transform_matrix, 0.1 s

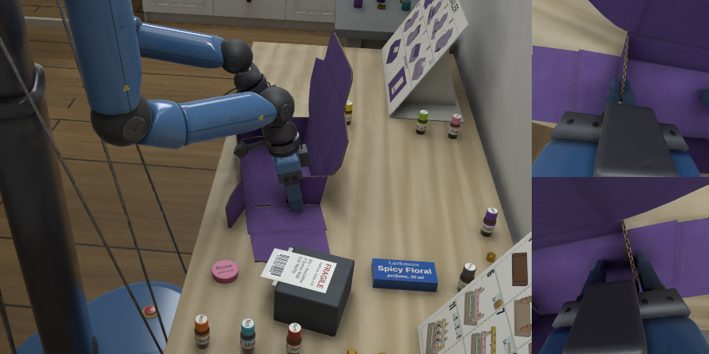R 417 -93 19, 21 -2 -98, -10 -100 0, 57. L 432 128 40, 45 -5 -89, -12 -99 0, 7. Base. Camera 123 -1149 851, 17 79 -58, 98 -20 2
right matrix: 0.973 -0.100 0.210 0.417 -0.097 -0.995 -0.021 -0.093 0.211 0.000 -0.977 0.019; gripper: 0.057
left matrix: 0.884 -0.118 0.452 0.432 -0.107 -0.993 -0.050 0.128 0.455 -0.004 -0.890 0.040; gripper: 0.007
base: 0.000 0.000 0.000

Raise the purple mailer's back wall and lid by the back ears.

right matrix: 0.973 -0.100 0.210 0.417 -0.097 -0.995 -0.021 -0.105 0.211 0.000 -0.977 0.019; gripper: 0.017
left matrix: 0.892 -0.117 0.437 0.430 -0.105 -0.993 -0.052 0.129 0.440 0.000 -0.898 0.026; gripper: 0.006
